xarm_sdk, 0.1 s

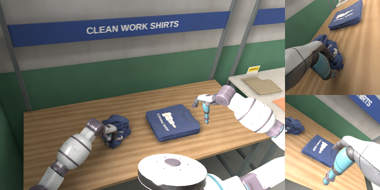R 588 -429 314, 0 0 -100, 100 0 0, 119, tips 21 -14 152, 30 130 154, 6 130 155. L 751 87 46, 1 0 -100, -66 75 -1, 40, tips 22 -27 152, 29 -87 154, 6 -89 154. Base. Camera -255 331 1262, 72 -31 -62, -34 -94 8
right.set_servo_cartesian([588.2, -429.2, 314.2, 180.0, 0.0, 90.0])
right.set_gripper_position(850)
right.move_thumb(21.3, -13.5, 151.9)
right.move_index(30.0, 129.6, 153.6)
right.move_middle(5.7, 130.2, 154.5)
left.set_servo_cartesian([750.9, 87.0, 45.6, -179.7, 0.3, -138.9])
left.set_gripper_position(287)
left.move_thumb(21.5, -27.4, 152.5)
left.move_index(29.5, -87.3, 154.0)
left.move_middle(5.8, -88.6, 153.9)
base.move(0.0, 0.0, 0.0)

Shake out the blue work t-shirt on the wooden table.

right.set_servo_cartesian([588.4, -429.2, 314.0, 180.0, 0.0, 90.0])
left.set_servo_cartesian([751.0, 87.1, 44.7, -179.8, 0.2, -138.9])
left.set_gripper_position(318)
left.move_thumb(21.3, -25.7, 152.9)
left.move_index(29.5, -90.6, 154.5)
left.move_middle(5.8, -90.6, 154.5)
base.move(0.0, -0.1, 0.0)
